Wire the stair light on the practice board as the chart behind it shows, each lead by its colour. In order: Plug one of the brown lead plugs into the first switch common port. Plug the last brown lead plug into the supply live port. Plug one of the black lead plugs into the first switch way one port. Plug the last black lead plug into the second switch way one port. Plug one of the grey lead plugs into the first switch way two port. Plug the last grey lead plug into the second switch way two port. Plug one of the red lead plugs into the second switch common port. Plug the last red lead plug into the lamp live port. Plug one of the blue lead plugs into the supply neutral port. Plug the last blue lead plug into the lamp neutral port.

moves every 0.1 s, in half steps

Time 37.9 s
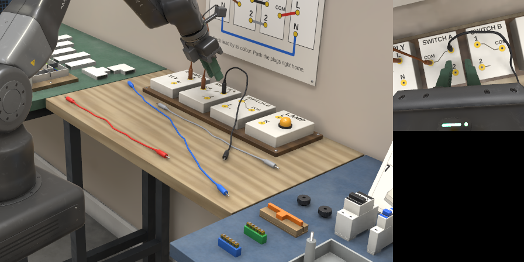C524 R520637654539589526556500417024e452526587

R495484458479492532500
R495486448473490538500
R497488440469488543500
R499490434467484543500
R501494430465482543500
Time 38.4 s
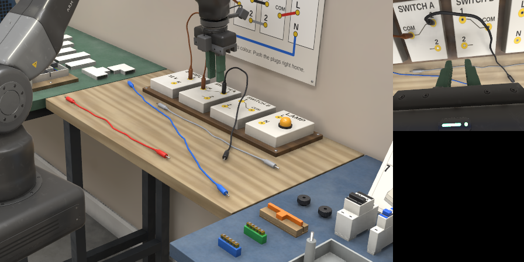C524 R519634640503600503565500424024e459527583

R505498426463480541500
R507502424463478537500
R509506420463474533500
R509510418462472531500
R511514418462468527500
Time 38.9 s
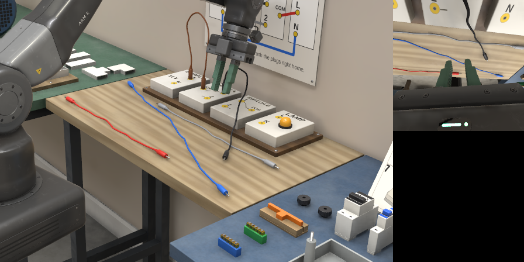C524 R522636619476591467581500442024e471538586

R511518418462466523500
R511522416464462519500
R513528416468458515500
R511538420474460510500
R509546426480466506500
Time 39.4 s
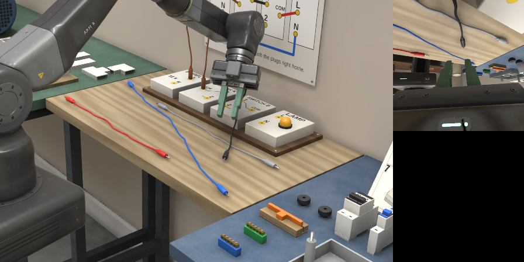C524 R525644598482574435597501474024e476548590

R503542448488478502500
R500534472
R498518490
R498506496
hold
hold
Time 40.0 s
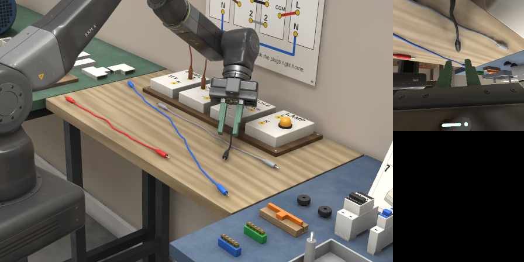C524 R526650592486571431598500480024e477550590

hold
hold
R498500500
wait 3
R498518494498502500500
R498538486496502500500
R498546482496502500500
R498538484498502500500
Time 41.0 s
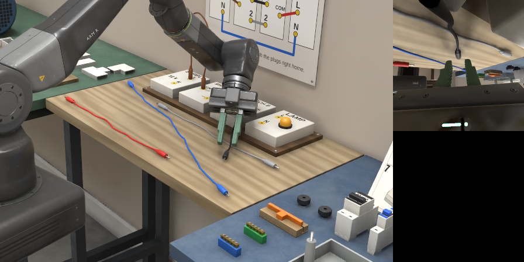C524 R525657590485570430598500479024e479554591

R498528488
R498518492
R498508496
hold
R498500498500500500477
hold
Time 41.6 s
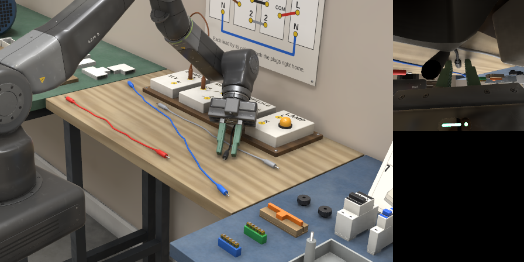C524 R525661589485569430598500478023e480557592

hold
hold
hold
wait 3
R498480502502500500500
R500456508506502498500
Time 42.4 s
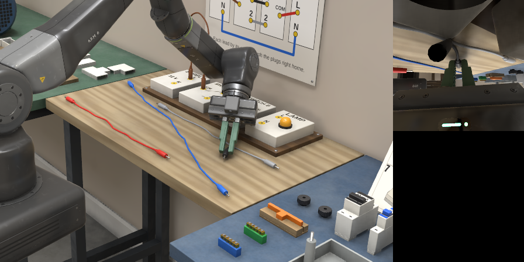C524 R525659589484570430598500478011e480556591

R502434528522502494500
R503428548538504491500
R505432562548504489500
R509446568550506487500
R511458570552506485500
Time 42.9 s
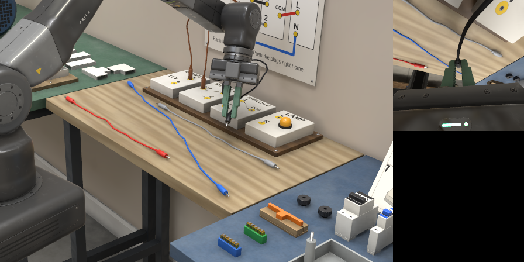C524 R527643604490592462597500474011e473537583

R511464570552506485500
R511468570552506485500
R513472570552504485500
R513478570552504483500
R513482570552506483500
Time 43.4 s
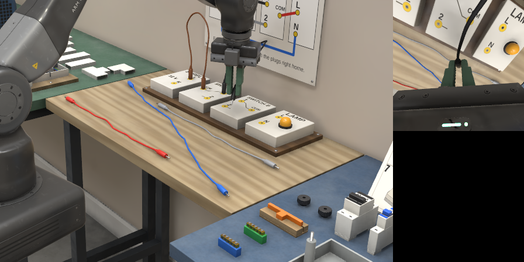C524 R530636623503600509595500470011e467524575

R513488570552506483500
R513492568552504483500
R513498568550504481500
R513502566550504481500
R513510564546504483500
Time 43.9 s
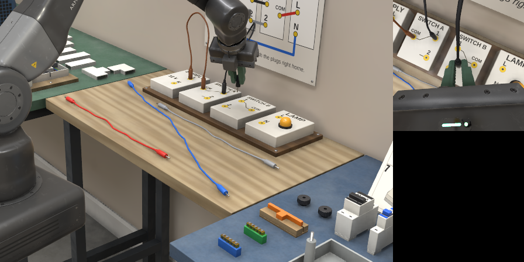C524 R534635642519583552594500465011e466522572

R515516558540504485500
R515528544526504490500
R511536532514502494500
R504532518
R500522504
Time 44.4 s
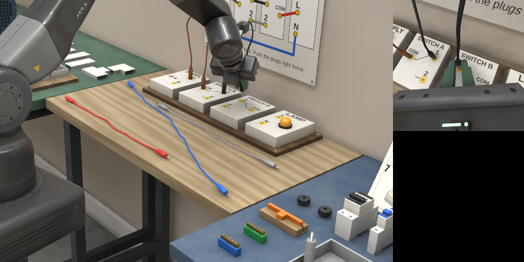C524 R537642651526572564593500463011e471529576

R498508498
R498502498
hold
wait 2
R498504500
R498510500
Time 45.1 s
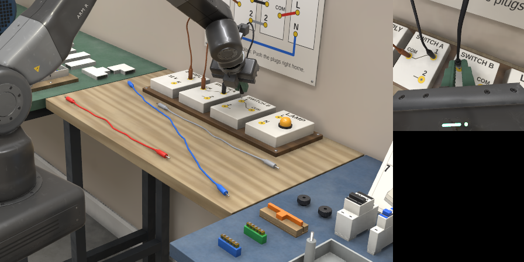C524 R537643651526572564593500463011e472530577

R498516500
R500518498
R500520498
R498524498
R498528498
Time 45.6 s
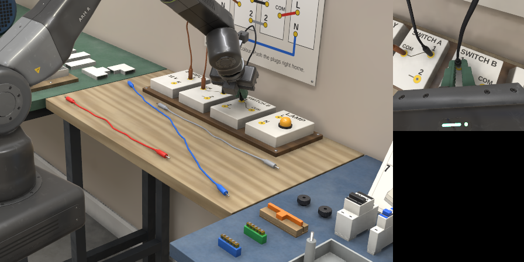C524 R537648651526572565593500463011e474533578

R498532498
R498530498
hold
R498518500
R498508500
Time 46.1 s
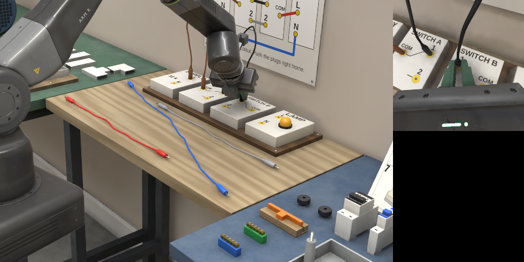C524 R537649651526571566593500463011e475534578

R498500500
R498496498
hold
hold
R498496498500500500512
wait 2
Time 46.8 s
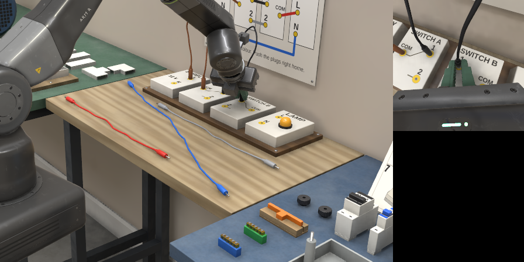C524 R537649651525572564593500463011e474533578

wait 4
R498498500
hold
hold
hold
R494486488
